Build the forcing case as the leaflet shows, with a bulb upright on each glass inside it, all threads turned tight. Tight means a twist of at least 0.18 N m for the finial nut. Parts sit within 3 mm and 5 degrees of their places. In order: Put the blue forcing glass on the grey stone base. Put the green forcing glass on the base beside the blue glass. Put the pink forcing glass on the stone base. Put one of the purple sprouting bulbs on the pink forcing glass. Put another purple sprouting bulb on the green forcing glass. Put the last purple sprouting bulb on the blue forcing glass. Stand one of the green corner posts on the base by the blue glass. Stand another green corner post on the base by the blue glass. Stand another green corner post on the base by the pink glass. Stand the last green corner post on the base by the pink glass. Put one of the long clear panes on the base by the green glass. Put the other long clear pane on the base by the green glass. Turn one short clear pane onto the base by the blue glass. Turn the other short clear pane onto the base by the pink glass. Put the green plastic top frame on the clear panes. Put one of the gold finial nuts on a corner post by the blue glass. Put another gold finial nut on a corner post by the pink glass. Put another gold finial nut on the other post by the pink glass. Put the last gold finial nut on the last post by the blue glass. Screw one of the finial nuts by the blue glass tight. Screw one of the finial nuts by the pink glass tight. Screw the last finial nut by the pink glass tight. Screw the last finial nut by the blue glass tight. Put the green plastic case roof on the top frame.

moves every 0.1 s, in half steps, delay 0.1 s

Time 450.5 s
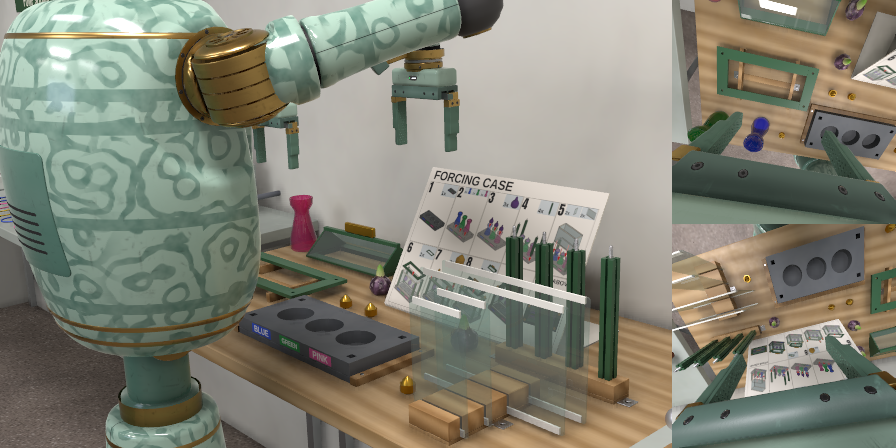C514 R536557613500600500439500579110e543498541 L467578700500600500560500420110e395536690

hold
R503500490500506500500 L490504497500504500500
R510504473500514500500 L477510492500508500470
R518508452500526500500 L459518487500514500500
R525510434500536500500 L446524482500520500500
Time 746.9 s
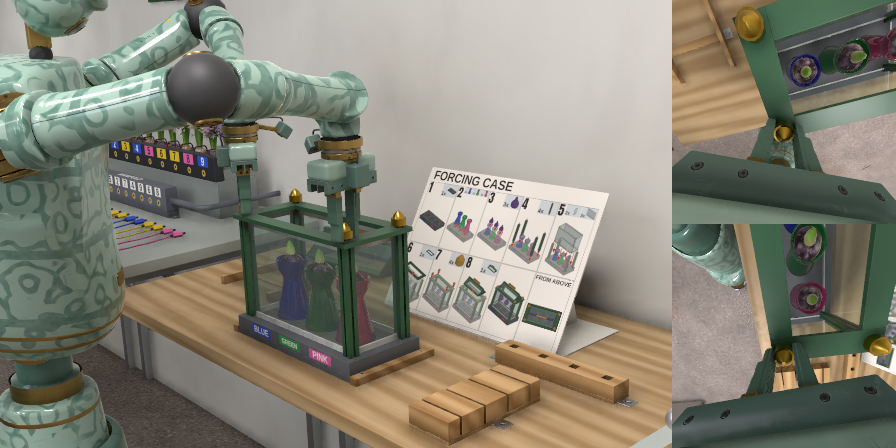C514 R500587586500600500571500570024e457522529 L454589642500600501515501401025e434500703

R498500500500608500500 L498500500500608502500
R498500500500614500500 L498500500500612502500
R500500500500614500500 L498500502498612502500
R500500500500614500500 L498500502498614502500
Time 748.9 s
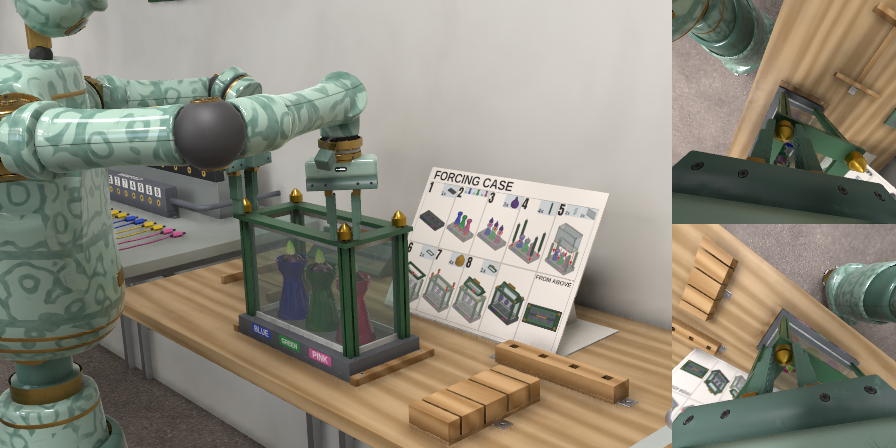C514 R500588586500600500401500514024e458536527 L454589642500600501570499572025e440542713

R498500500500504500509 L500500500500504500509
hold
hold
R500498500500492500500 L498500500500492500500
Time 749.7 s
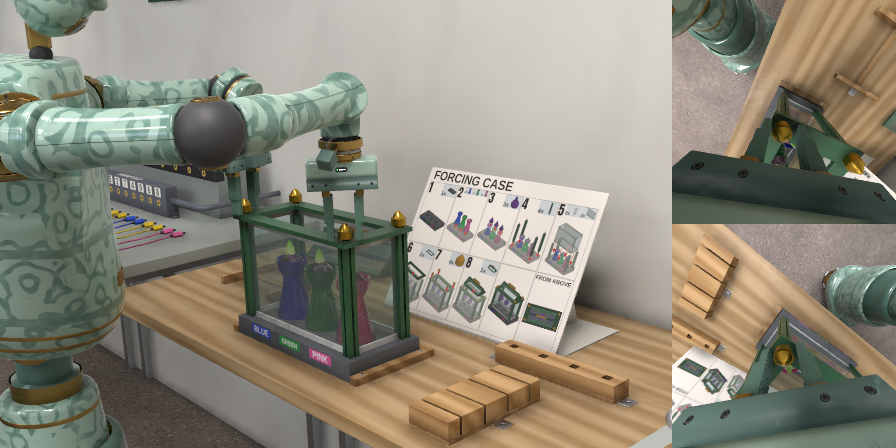C514 R500588586500600500400500493033e458535527 L454589643500600501553499585034e440540713

R500500500500394500500 L498498500500394498500
R498498500500394500500 L498498500500394498500
R498498500500394500500 L500500500500394500500
R498498500500394500500 L498500498500396500500
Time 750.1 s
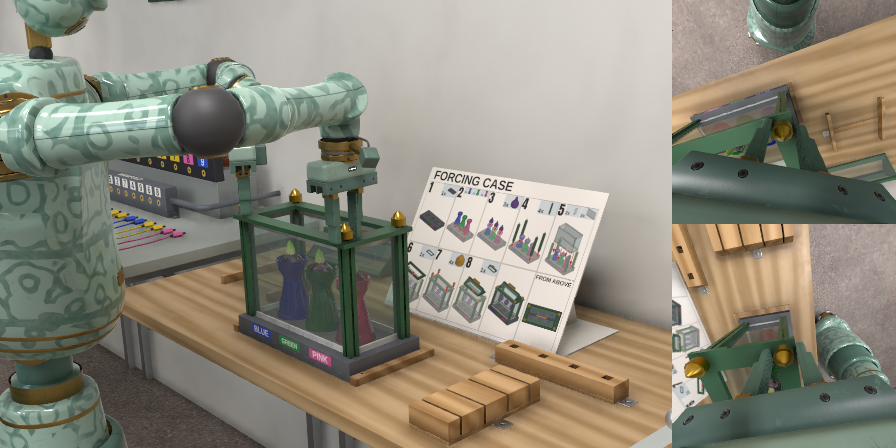C514 R500588586500600500434500425033e458531527 L454589643500600501478499598034e439532713

R500498500500394500500 L498498500500394500500
R500498500500394500500 L498498500500394500500e498472494
R498500500500394500500 L498498500502394500500
R498498498500394500500 L500500498502394500500
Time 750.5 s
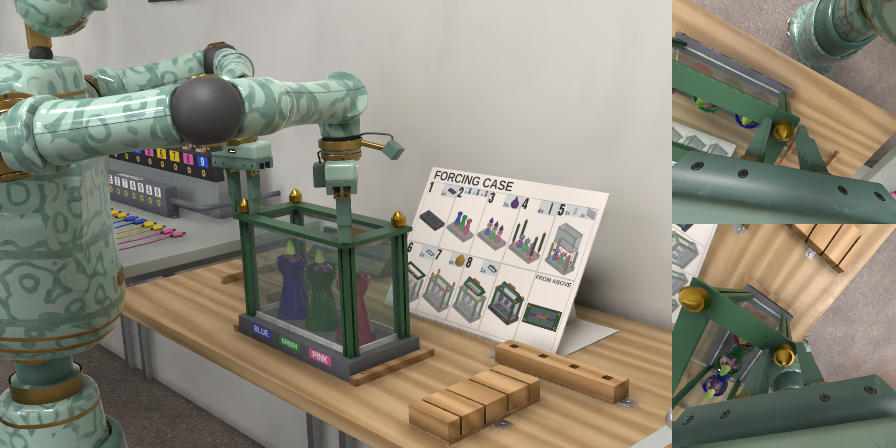C514 R500588586500600500506500400033e458528527 L454589643500600501416499554034e439525713

R500498498500394500500 L500498498500394498500
R500498500500394500500 L498498498500394498500
R500500500500396500500 L498498500500396500500
R498500500500394500500 L498498500500394500500
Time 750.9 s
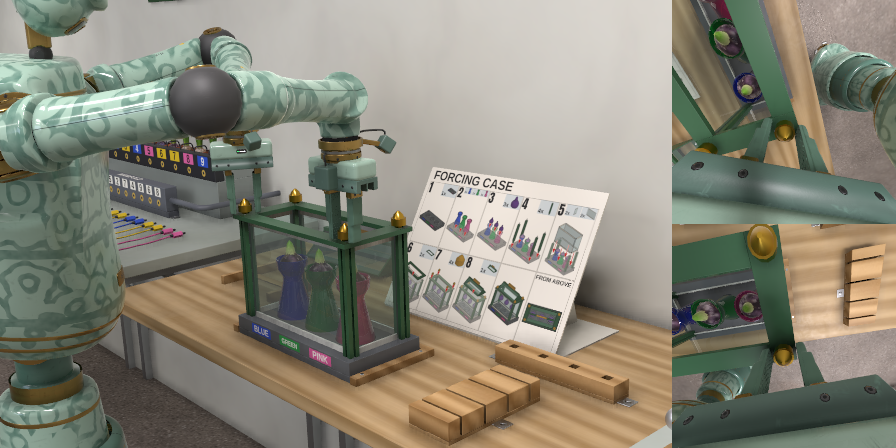C514 R500588586500600500575500434033e458525528 L454589642500600501402500478034e438517711

R498500500500394500500 L500498500500396500500
R498498500500394500500 L498498498500394500500
R498498500500396500500 L498500500500394500500
R500498500500402502500 L498500500500402500500
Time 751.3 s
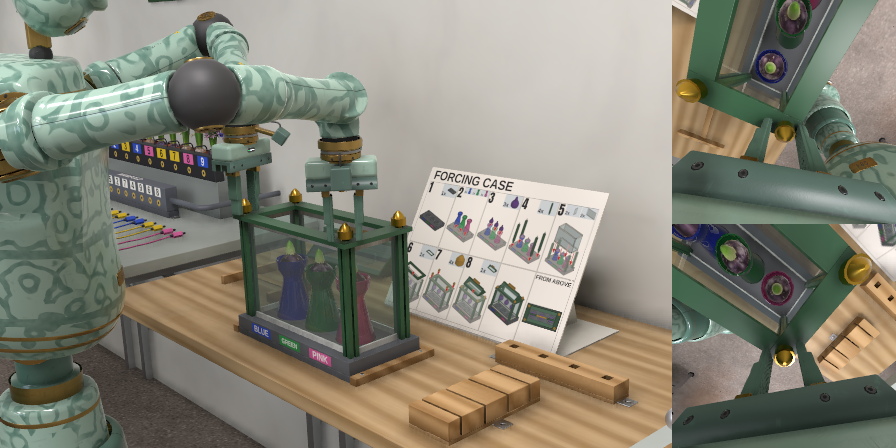C514 R500588586500600500600500506033e457523528 L454589642499600501447501415034e436509708

R500498498500438502500 L500498500500438500500
R500498500500476500500
hold
R498500500
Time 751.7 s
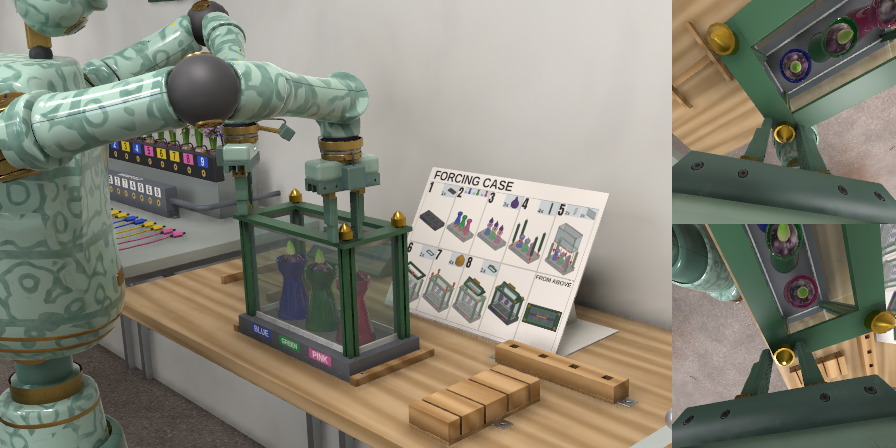C514 R500588586500600500586500551033e457522529 L454589643499600501491501400034e435504705

R498500500500502500485 L498500500500500500485
hold
hold
hold
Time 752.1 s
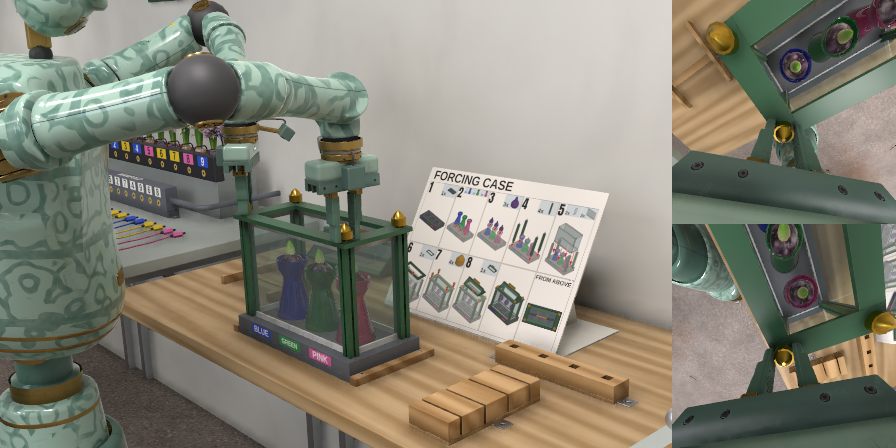C514 R500588586500600500586500551024e457522529 L454589642499600501491501400025e435504705

R498498500500508500500 L500498500500508500492
R498498500500546500493 L500500500500546500500
R498498500500588500500 L500500500500588500500
R500498500500608500500 L498500500498608500500
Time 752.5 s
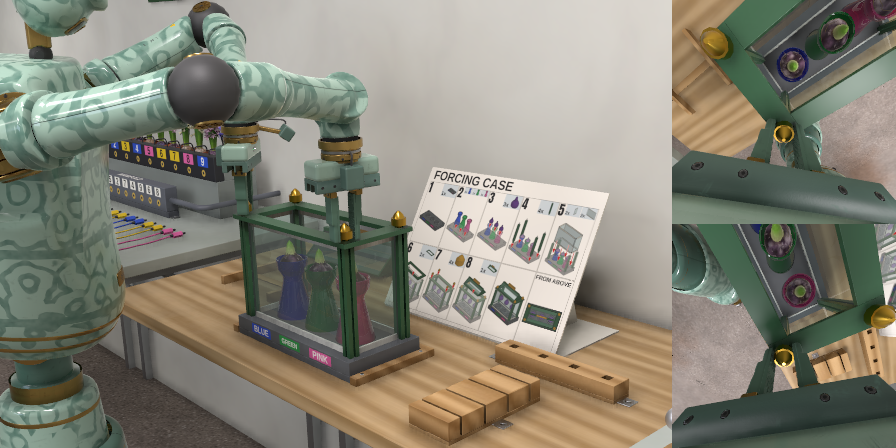C514 R500588586500600500592500538024e457522529 L454589642499600501477501403025e436505706

R500498500500612500500 L498500500498612500500
R498498500500614498500 L498500500498614500500
R498498500500614498500 L500500500498614500500
R500498500500612500500 L498500500498614502500
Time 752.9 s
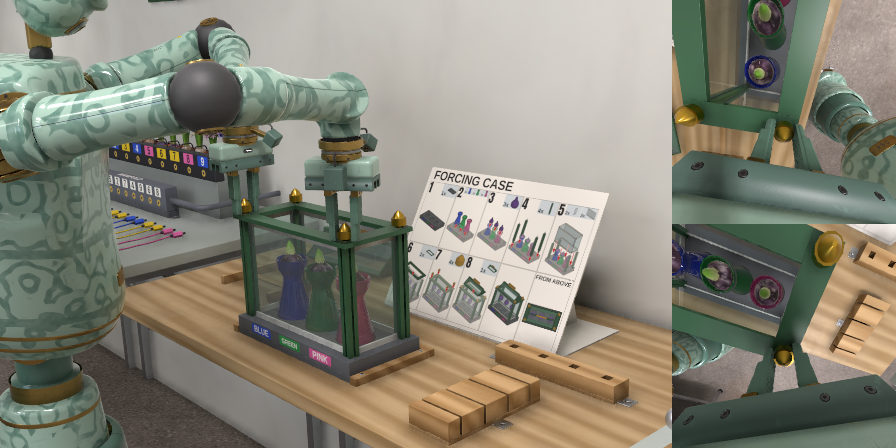C514 R500588586500600500591500459024e458524528 L454589642500600501413500450025e437514710

R500498500500614500500 L498500502498614502500
R498498500500612500500 L498500502498610502500
R498498500498612498500e502518498 L498500500498610502500
R498498500498612500500 L498500500500612502500
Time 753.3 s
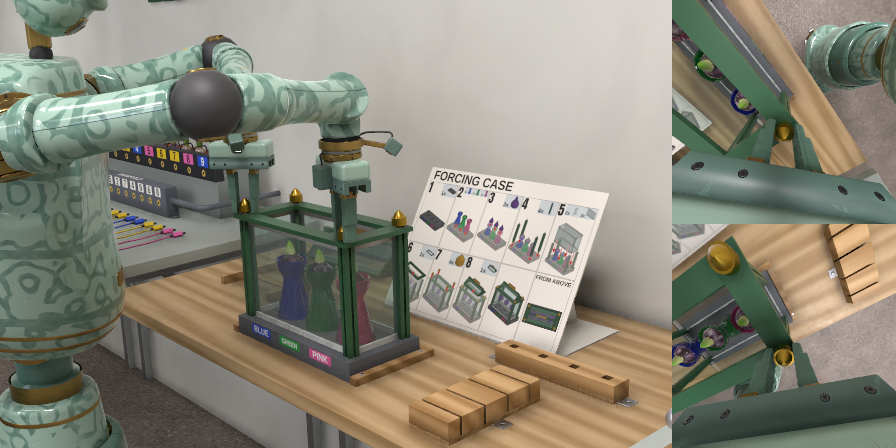C514 R500588586500600500530500405024e458527528 L454589642499600501405499531025e438523712

R500500500500612500500 L500500502500614502500
R500500498500612500500 L500500502500612502500
R498500500500614500500 L498500502498612502500
R498500500498614500500 L498500502498614500500
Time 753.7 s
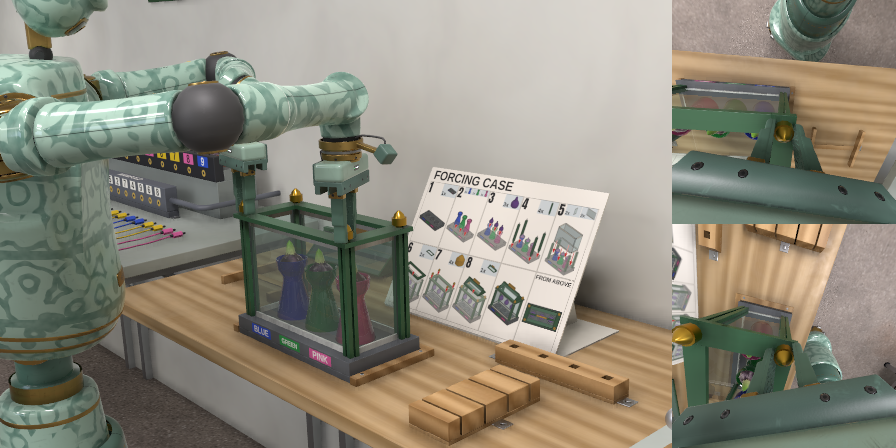C514 R500588586500600500450500413024e458531527 L454589642499600501460499591025e439531713

R498500500498614500500 L500502502500614500500
R498498500500614500500 L500502502500614500500
R498498500500612500500 L500500502500612500500
R498498500500612500500 L500500502500612500500
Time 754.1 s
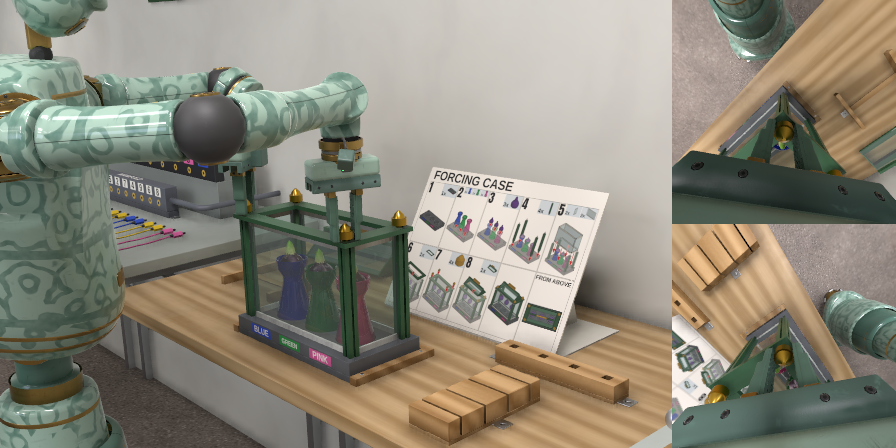C514 R500588586500600500402500480024e458534527 L454589642499600501541500591025e440539713

R498498500500606500500 L500502502498606502500e500544494
R498498500500566500500 L500502500500566502500
R498498500500526500510 L500500500500526500510
L500500500500504500509
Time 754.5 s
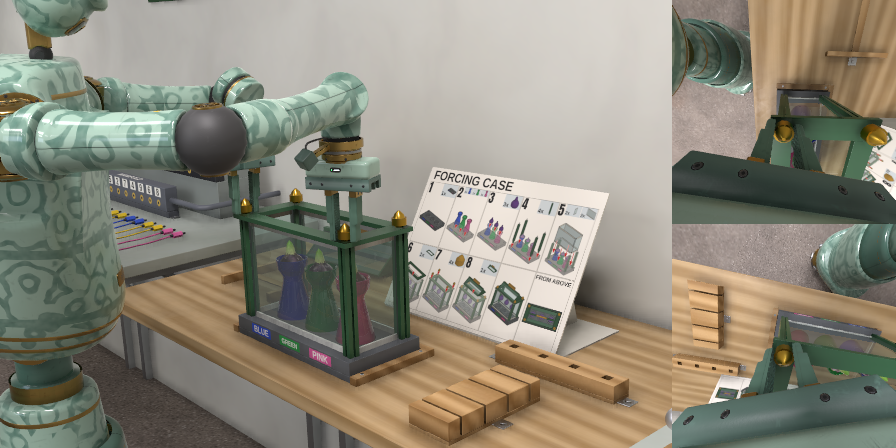C514 R500588586499600500412499548024e458538527 L454589642499600501590501543025e440546712

hold
L498500500500498500500
R500500500500492500500 L498500500500492500500
R498500500500456500500 L498500500500456500500
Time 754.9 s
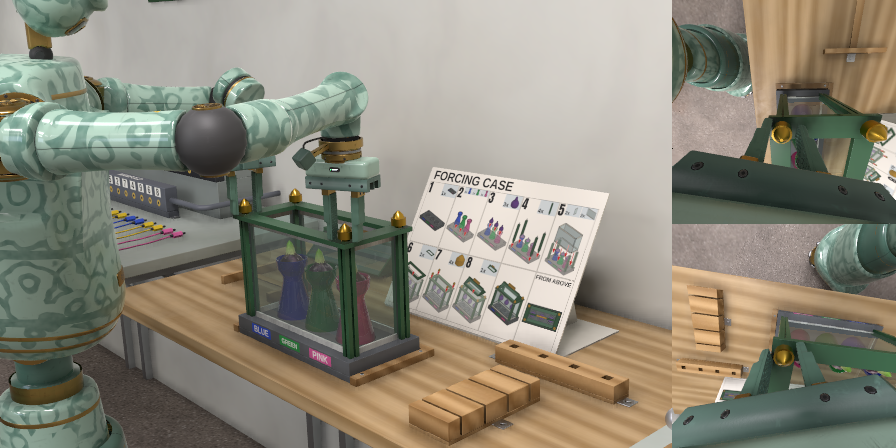C514 R500588586499600500413499549034e458538527 L454589642499600501591501542034e440546712

R498500500500416500500 L498498498500416498500
R498498500500398500500 L498498498502398498500
R498498500500396500500 L498498500502396500500
R500498500500396500500 L500498500500396500500e498470504
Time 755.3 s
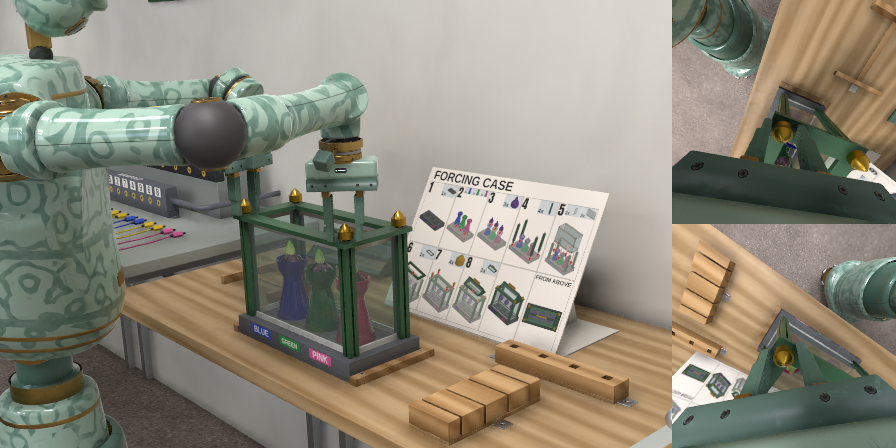C514 R500588586499600500400499500034e458535527 L454590642499600501559500581034e440541713

R500500500500394500500 L500498500500394498500
R500498500500394500500 L498498500502394498500
R498498500500394500500 L498498500502394500500
R498498500500394500500 L500498498500394500500
